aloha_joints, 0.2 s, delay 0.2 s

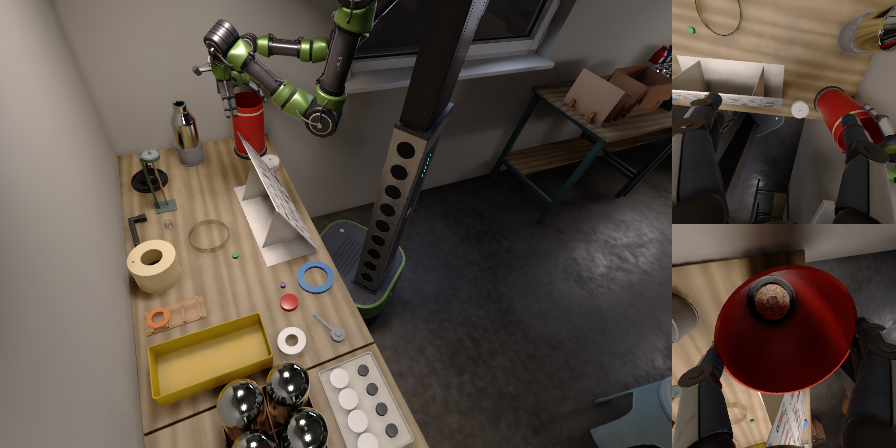R joints -28 30 59 13 -62 153, 592 68 235, -12 -14 -98, -61 -77 18, 126, tips 0 -71 146, 12 79 144, -12 79 144. L joints 19 2 123 31 -97 139, 473 295 390, 0 0 -100, 83 -56 0, 126, tips 0 75 145, 12 -74 147, -12 -74 147. Torso joints 798. Base. Camera -335 1091 1041, 27 -62 -74, -86 -50 11
[0.326, 0.035, 2.153, 0.544, -1.700, 2.426, 1.00, 0.000, 0.075, 0.145, 0.012, -0.074, 0.147, -0.012, -0.074, 0.147, -0.493, 0.521, 1.028, 0.228, -1.082, 2.671, 1.00, 0.000, -0.071, 0.146, 0.012, 0.079, 0.144, -0.012, 0.079, 0.144, 0.798, 0.000, 0.000, 0.000]

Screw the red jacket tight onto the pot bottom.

[0.326, 0.034, 2.157, 0.544, -1.702, 2.427, 1.00, 0.000, 0.075, 0.145, 0.012, -0.074, 0.147, -0.012, -0.074, 0.147, -0.493, 0.514, 1.042, 0.227, -1.089, 2.673, 1.00, 0.000, -0.075, 0.145, 0.012, 0.084, 0.141, -0.012, 0.083, 0.141, 0.797, 0.000, 0.000, 0.000]
